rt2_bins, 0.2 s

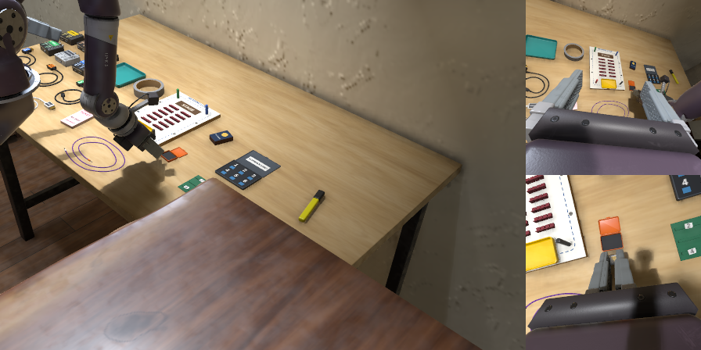R 390 -326 41, 44 -35 -82, -62 -78 0, 12. L 443 -70 301, 52 -69 -50, -70 -68 22, 94. Camera -661 -729 824, 79 9 -61, 16 -99 5

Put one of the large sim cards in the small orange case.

0 132 125 127 130 130 128 228 128 128 128 128 128 128 0
